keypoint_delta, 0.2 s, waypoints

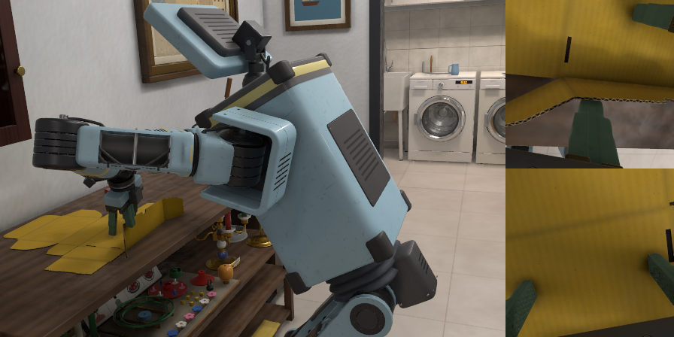R -417 527 1483, -18 98 5, 27 0 96, 110. L -352 467 1325, -1 94 34, 33 -31 89, 0. Base. Camera 1344, -1 25 97, 100 5 0

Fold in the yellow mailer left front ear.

R501513500503500500501500500 L529508499498509474498505473 B500500500
